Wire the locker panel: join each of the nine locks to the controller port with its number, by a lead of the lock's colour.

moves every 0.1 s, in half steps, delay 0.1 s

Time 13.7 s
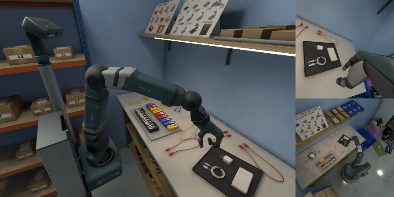C527 R559613368490599502597511480016t515525625i515569625m506543574e451540386

B500500567
B500500572
R499498502 B500500576
B500500578
B500500578
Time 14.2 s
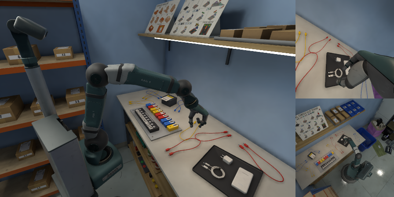C527 R557612409489599499599511509016t515525625i515569625m506543574e448540394

B500500577
B500500575
B500500571
B500500565
B500500559
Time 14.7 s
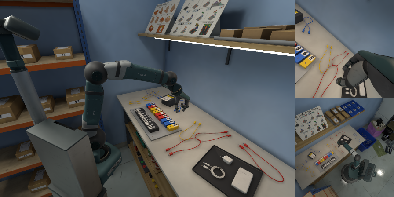C527 R544612446490599496592511537016t515525625i515569625m506543574e444540401

R500500500 B500500551
B500500542
R502500499 B500500531
B500500521
B500500510
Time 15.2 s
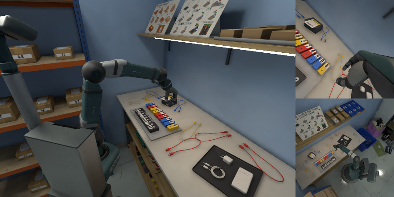C527 R532612465491599495585511551016t515525625i515569625m506543574e440540405

R500500500
hold
hold
R500500500
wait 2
R494502499498496501500
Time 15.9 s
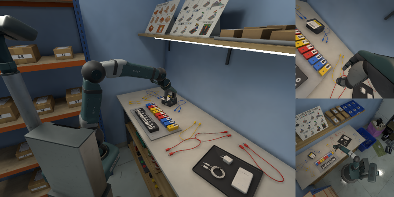C527 R532612466491599494585510552016t515525625i515569625m506543574e440540405

R486504497496492500500
R473506495490486504500
R461510491487480506500
R453514489484476505500
R449518490483472506500
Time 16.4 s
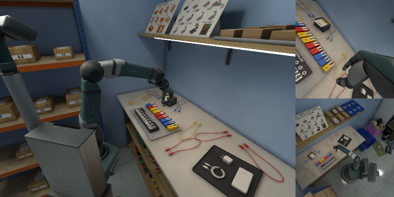C527 R526614464490599487579516559016t515525625i515569625m506543574e438539405

R447520491481468507500
R447522491481468507500
R447524491484470508500
R447526491484468508500
R450526491484468508500
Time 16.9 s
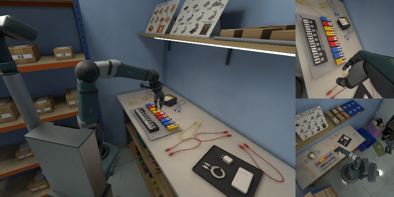C527 R513619461491595470560530574016t515525625i515569625m506543574e434539403

R450528491484468508500
R450530491486468509500
R450530491486468509500
R457528492488472507500
R464524495490476506500
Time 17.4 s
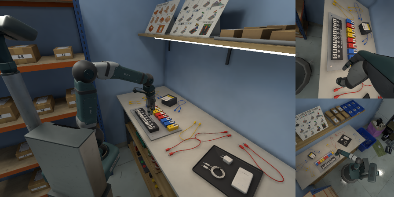C527 R499627457497588453530546584016t515525625i515569625m506543574e431538402

R473518495493482504500
R485510498497488502500
R493504500
R497502499498500501500
hold
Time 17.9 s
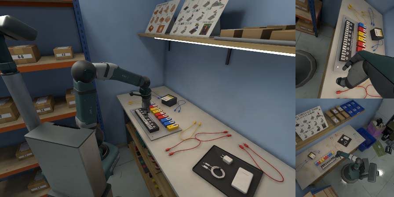C527 R493631456501586448516551585016t515525625i515569625m506543574e431538402

hold
hold
B506500500
B514500500
B516500500
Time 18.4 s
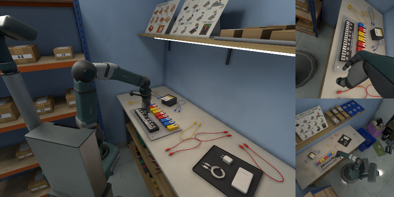C527 R493631456501586448516551585016t515525625i515569625m506543574e431538403

hold
hold
hold
hold
hold
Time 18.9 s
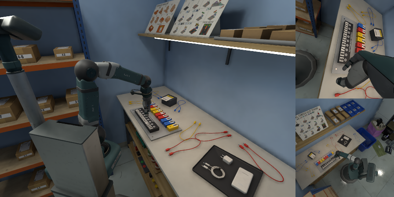C527 R494631460501586448516551584016t515525625i515569625m506543574e432538407

hold
hold
R500506500
R500518500e500518500
R500532500e499536498
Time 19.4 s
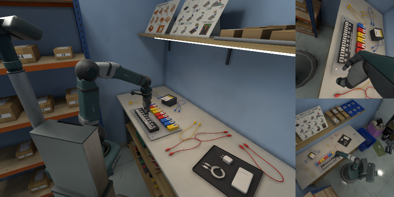C527 R494632460501585448516551584016t515525625i515569625m506543574e432538407

R500544500e500544500
R500552500e504542502
R500548500e502540503
R501540502e500540500
R500538500e499540498
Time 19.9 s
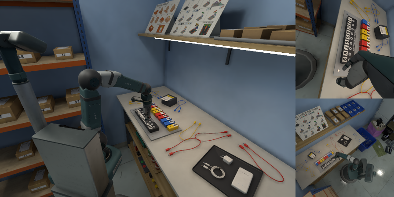C527 R494644460501585448516551584016t515525625i515569625m506543574e433549407

R500540500e500540500
R500536500e499540498
R500526500e495540496
R500512500e495524496
hold
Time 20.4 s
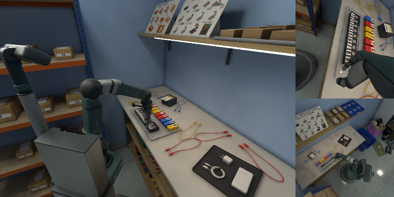C527 R494654460501585448516551584016t515525625i515569625m506543574e432560407

hold
hold
hold
R499490503502498499500t500495500i500506500
R499476506502496496500t500483500i500518500
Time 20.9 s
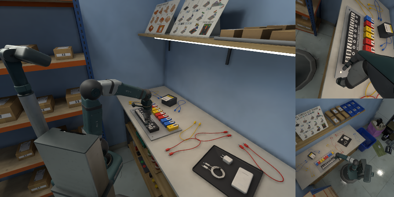C527 R494654460501586448516551584016t515525625i515569625m506543574e432561407

R499456510505490492500t500471500i500528500
R499440517507484489500t500468498i500530498
R497436525512480485500
R497440533513476483500
R497454537512474481500
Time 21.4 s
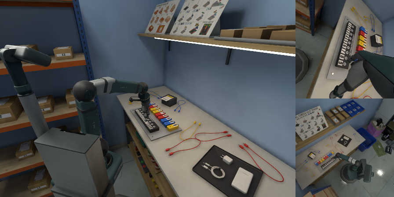C527 R494640465516588456509543590069t515489623i515604624m506543574e427560402

R498470542512474481500
R497482544513476480500
R496488545513476480500
R496492543513476480500
R497494544513476480500
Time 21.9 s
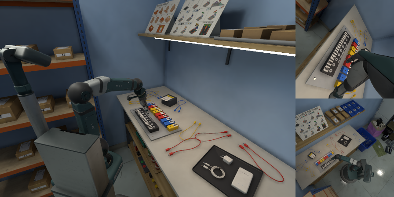C527 R495633477541587473493532594071t515488623i515605623m506543574e423560398

R497496544514476477500
R497498544514476477500
R494498544514478477500
R496500543514478477500
R497500544516480476500
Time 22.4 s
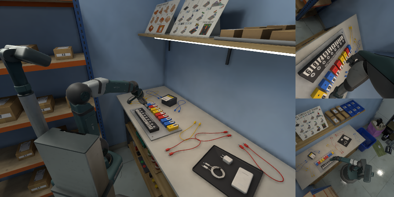C527 R495632489561579493480524595072t515488623i515605623m506543574e422561396

R497500544516480476500
R497502544515480474500
R497504544515480474500
R499504543515482474500
R499502543515484474500
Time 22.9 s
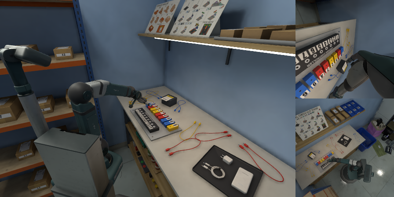C527 R496631503578560517466517592072t515488623i515605623m506543574e424560397

R498502539513486475500
R497504533511488479500
R498504523508492486500
R500502514505496492500
R500500507502498496500
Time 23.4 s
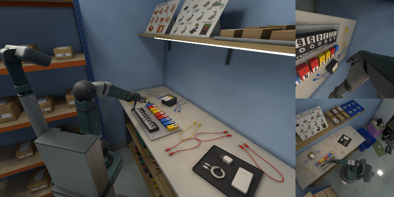C527 R496631512585543531459516590072t515488623i515605623m506543574e426560402

hold
hold
hold
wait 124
R499502510500498500500
R496506524
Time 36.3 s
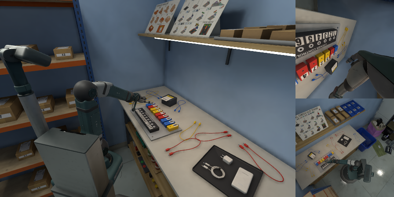C527 R496631512585542532459515590072t515488623i515605623m506543574e427560402

R496514545501496502500
R492518566501494502500
R491522586501492502500
R490526596501490502500
R487528600501492502500
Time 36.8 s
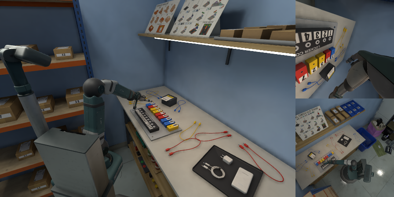C527 R495635527583543536455514588072t515488623i515605623m506543574e432562414

R487528603502492503500
R485528604502492503500
R484528602502492503500
R485528599502494503500
R485530597501494502500
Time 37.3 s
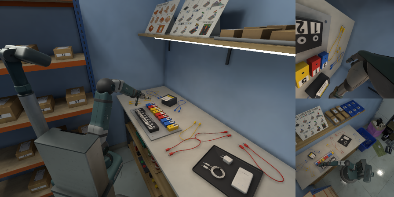C527 R492644557579545542448512584072t515488623i515605623m506543574e440570437

R485534597501494502500
R486534594501494502500
R487536591501496502500
R487536588502496503500
R486538587502496503500
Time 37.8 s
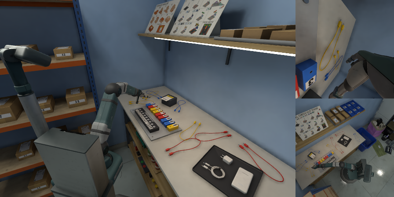C527 R489653582575547546444510582072t515488623i515605623m506543574e443584457

R487540584501496502500
R487540581501496502500
R488540578501496502500
R490540575
R490536567501498502500
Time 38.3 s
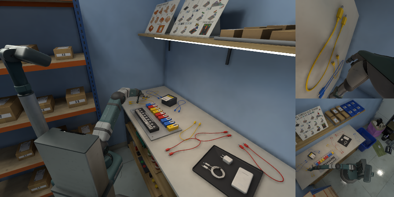C527 R486664605573549548441509580072t515488623i515605623m506543574e445606474

R492526548
R495514529
R497506514
hold
hold
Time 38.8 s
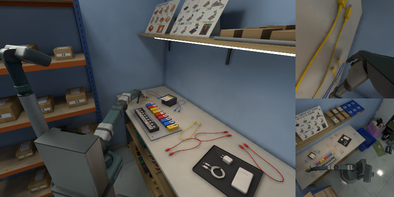C527 R485670614572549549440508580072t515488623i515605623m506543574e446626482

hold
R498498501500500500500
hold
hold
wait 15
R501508502501500502500
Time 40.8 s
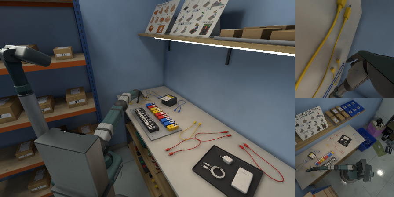C527 R485669614572549549440508580072t515488623i515605623m506543574e446626482

R502518503501502502500
R502526506499502503500
R503532508499502503500
R503530505499502503500
R506526501
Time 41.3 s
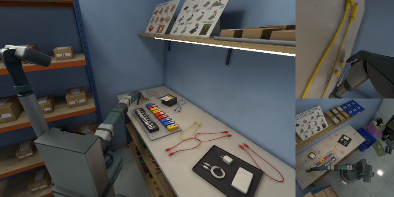C527 R486676615571551548441507580072t515488623i515605623m506543574e446632483

R510514496
R516504492498502501500
R520498490498504501500
R521498489498504501500
R519500488
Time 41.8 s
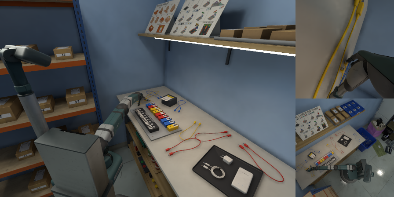C527 R489678614572552547442507581072t515488623i515605623m506543574e447634483

R514498489498502501500
hold
hold
hold
hold
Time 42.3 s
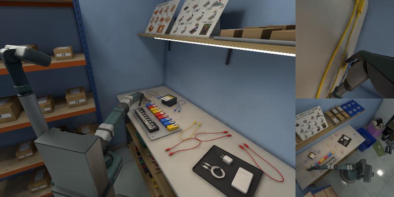C527 R492678612572553545443508582072t515488623i515605623m506543574e448631482

hold
hold
hold
Rt500506502i500495502
Rt500510502i500489502
Rt500509501
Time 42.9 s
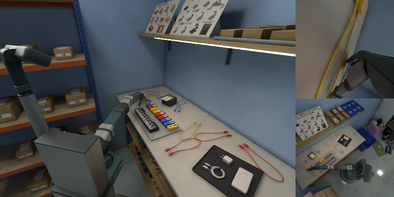C527 R492678612572553545443508582068t515490624i515603624m506543574e448631482

Rt500505500
Rt500503500i500496500
Rt500504500i500496500
Rt500504500i500496500
Rt500504500i500496500
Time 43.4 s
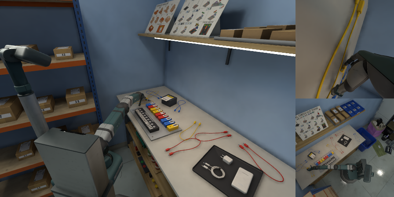C527 R492678612572553545443508582052t515500625i515592626m506543574e448631482

Rt500504500i500495500
Rt500504500
Rt500504500i500495500
Rt500503500i500495500
Rt500503500
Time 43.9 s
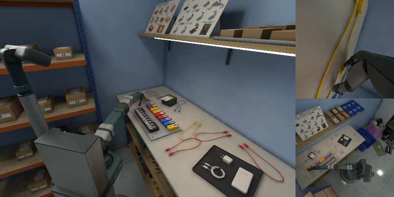C527 R492678612572553545443508582044t515506625i515585625m506543574e448631482

Rt500503500i500495500
Rt500503500i500495500
Rt500503500i500495500
Rt500503500i500495500
Rt500504500i500495500
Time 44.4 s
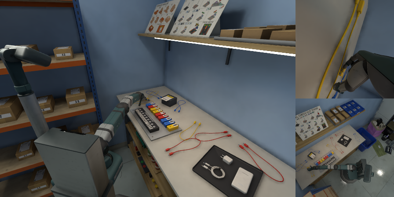C527 R492678612572553545443508582036t515510625i515578626m506543574e448631482

Rt500504500i500495500
Rt500504500i500495500
Rt500504500i500495500
Rt500504500i500494500
Rt500505500i500494500
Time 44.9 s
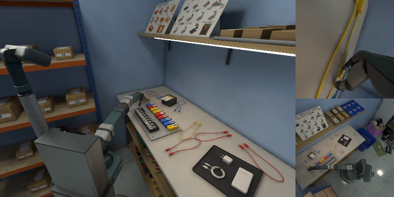C527 R492678612572553545443508582028t515515625i515571626m506543574e448631482

Rt500505500i500494500
Rt500505500i500494500
Rt500505500i500494500
Rt499505500i500494500
Rt500506500i501494500
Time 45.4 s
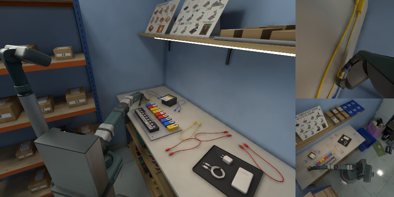C527 R492678612572553545443508582017t515521625i516563626m506543574e448631482

Rt500506500i501493500
Rt500506500i501493500
Rt500506499i501493499
Rt500506500
Rt500506500i500497499
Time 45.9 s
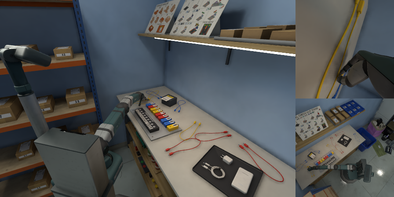C527 R492678612572553545443508582002t515530624i517552626m506543574e448631482

Rt500505500
Rt500506500
R501498502t500506500
Rt500506500
R498500501t500503499
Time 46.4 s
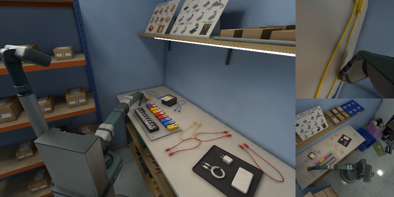C527 R492678612572553545444508582000t515537625i517551625m506543574e448632482

R498500501t501505498i501495499m500500499
R498500504t500505498m500500497
hold
R497500502m500500497
Rm500500497
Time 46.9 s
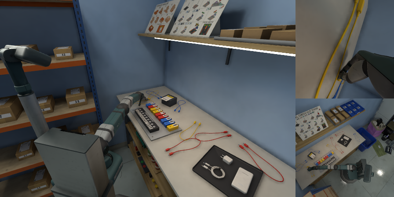C527 R491678613572553545443508582000t515540624i517551625m506543572e448633482

R498500504
R498500504
R498500504502498499500t500504499
R497500502
R497502502i500497499
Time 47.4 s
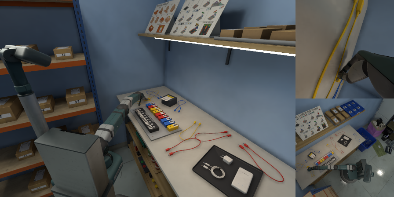C527 R491678614572552546443507582000t515539624i517551625m506543569e448635483

R498500504
R498500504i501497499m500500499
hold
R498502501
R498502501t500503499
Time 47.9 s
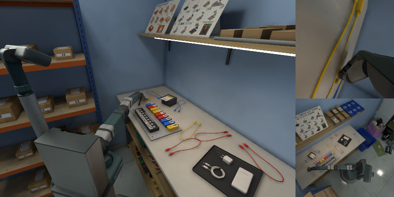C527 R490678614572552546443507582000t515540624i517551625m506543568e448637483

R498502504
Rt501507497i501493497
Rt501512495i501488495m500501499
R498502501501498497500t502513495i502487495m500501498
Rm500500497
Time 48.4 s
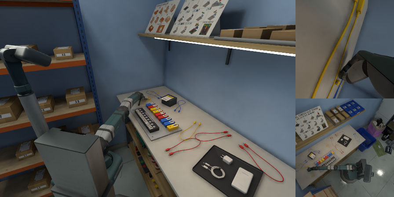C527 R489678615572552546442507581000t515540624i517550625m506544568e448640483

R498500501500500500500t502513496i502487495m500500497
R500502500m500500497
Rt501511496i499490496
Rt500503499i499498499m500501498
Rm500500501
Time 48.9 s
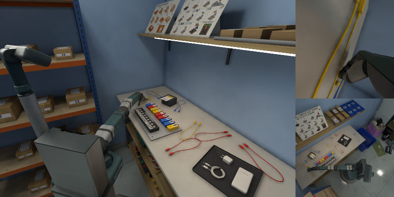C527 R489679615572552547442507581000t515540624i518550625m506544563e447641483

Ri500498499m500500503
Rt501503499
R501490497t501499499i500502500m500499504
R498480494t500489500i499513501m500499505
R496468490t500481500i498521501m500500506
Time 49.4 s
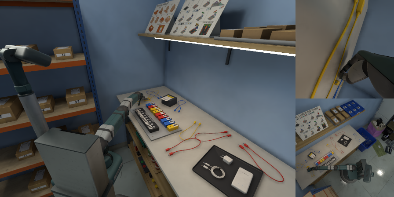C527 R489677615572552547442507581000t515539624i517552625m506544567e447639483

R495462489t500482500i498520500m500500506
R498464489t500489500m500500502
R499472491m500500502
R500484496
R499494498
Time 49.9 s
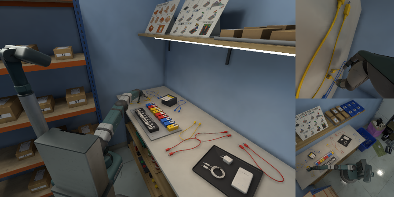C527 R488669612572552547442507581023t515520624i515574626m506544573e447626481

Ri500499500
hold
Rt501501500
R502500499502502503500i500499500
R502500499503504508500
R503498498505510516500
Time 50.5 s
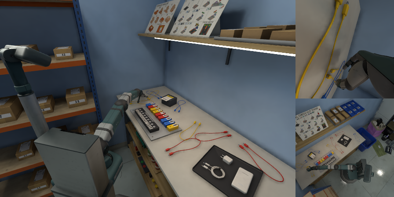C527 R488669612572552546442506582023t515520624i515573626m506544574e447625481

R505498497509514525500
R508496495511520533500
R510496494513522539500
R511496495514524541500
R511496495514524541500
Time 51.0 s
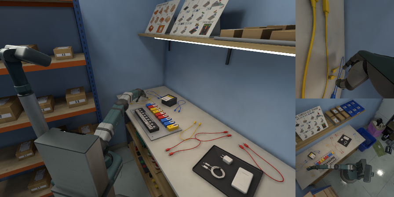C527 R490668611561568541459483590023t515521624i515573626m506544574e448623480

R510496494515524543500
R512498493517524541500
R512498493517524541500
R512498493517524541500
R512498493517524541500
